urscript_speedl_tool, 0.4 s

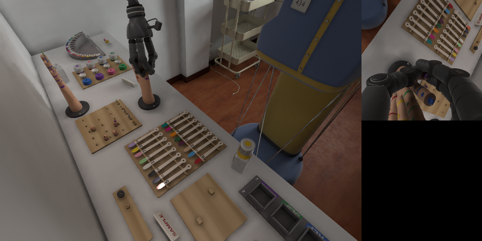R -141 397 605, 10 90 -41, -38 -35 -86, 0, tips 0 -9 174, 15 -2 172, -15 18 178. Base. Camera 1365, -4 75 66, 100 5 0

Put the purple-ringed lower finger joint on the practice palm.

speedl(in_tool([0.006, 0.012, -0.019, 0.00, 0.00, 0.00]), a=5)
rq_move(255)
set_thumb([0.000, -0.073, 0.042])
set_index([0.000, 0.037, 0.019])
set_middle([0.000, 0.079, 0.033])
set_base([0.000, 0.000, 0.000])
